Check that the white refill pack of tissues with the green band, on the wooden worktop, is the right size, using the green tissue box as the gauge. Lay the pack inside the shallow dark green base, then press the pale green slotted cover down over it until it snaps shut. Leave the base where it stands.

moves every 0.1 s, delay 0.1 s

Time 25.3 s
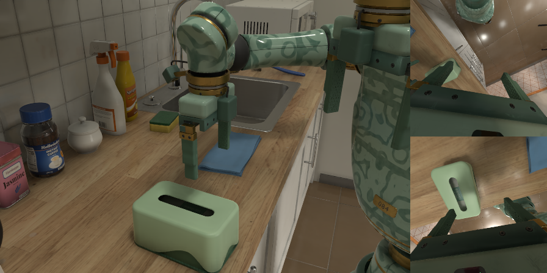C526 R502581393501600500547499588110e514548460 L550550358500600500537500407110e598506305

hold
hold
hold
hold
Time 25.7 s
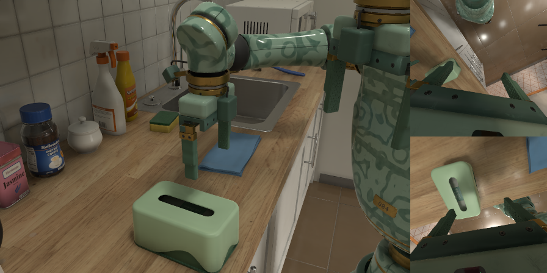C526 R502581393501600500547499588110e514548460 L550550358500600500537500407110e598506305

done
